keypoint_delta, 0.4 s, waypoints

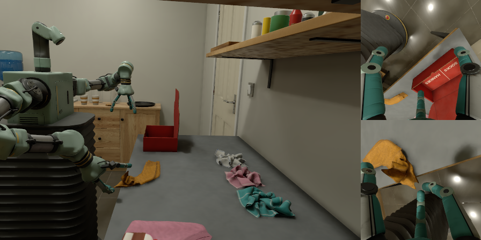R -239 436 842, 44 81 40, -59 59 -55, 68, tips 0 -102 137, 10 6 147, -10 6 147. L -316 244 1449, 0 100 0, 17 0 98, 142, tips 0 82 147, 71 -41 147, -71 -41 147. Base. Camera 443, 1 20 98, 100 -4 0

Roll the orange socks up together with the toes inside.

R508525509508480508516492515t500499500i500500500m500500499 L500500500
